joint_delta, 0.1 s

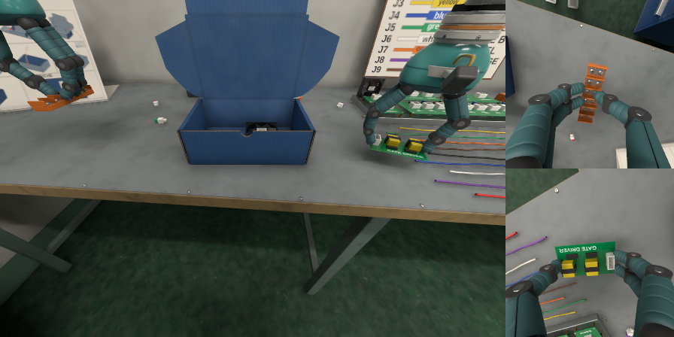R joints 66 65 -58 101 80 -86 -15, 465 -273 852, -1 0 -100, 43 90 -1, 73, tips 0 -49 146, 12 41 146, -12 41 147. L joints 73 72 -56 92 87 -91 -45, 502 340 929, 0 1 -100, -15 99 1, 12, tips 0 15 144, 12 -15 146, -12 -15 146. Torso joints 468. Base. Head 0 42. Camera 191 0 1024, 74 0 -67, 0 -100 0

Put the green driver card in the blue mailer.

R548500515515537452525485t500514499i500490499m500487498 L500500500500500500500488t500491496i500507497m500508497 B500500500 E500500
